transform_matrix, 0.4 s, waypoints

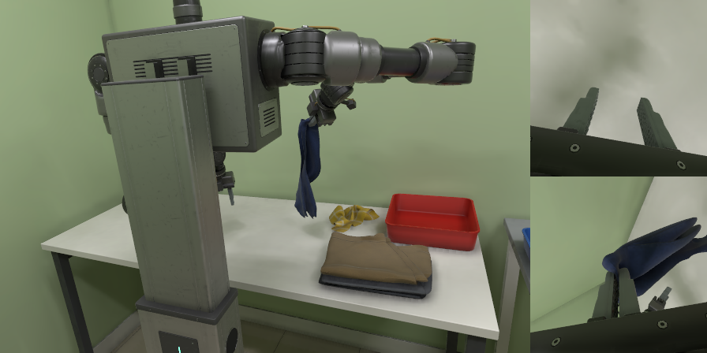R 488 -162 428, 62 54 -57, -44 -37 -82, 4. L 427 179 132, 21 0 -98, 34 -94 8, 50. Base. Camera -729 -477 636, 88 36 -30, 36 -93 -8
right matrix: 0.650 -0.437 0.621 0.488 -0.760 -0.367 0.537 -0.162 -0.007 -0.821 -0.571 0.428; gripper: 0.004
left matrix: 0.919 0.336 0.208 0.427 0.344 -0.939 -0.004 0.179 0.194 0.076 -0.978 0.132; gripper: 0.050
base: 0.000 0.000 0.000

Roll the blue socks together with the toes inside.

right matrix: 0.657 -0.435 0.616 0.488 -0.754 -0.371 0.542 -0.160 -0.008 -0.821 -0.571 0.428; gripper: 0.002
left matrix: 0.919 0.336 0.208 0.426 0.344 -0.939 -0.005 0.181 0.194 0.077 -0.978 0.132
base: 0.000 0.000 -0.030
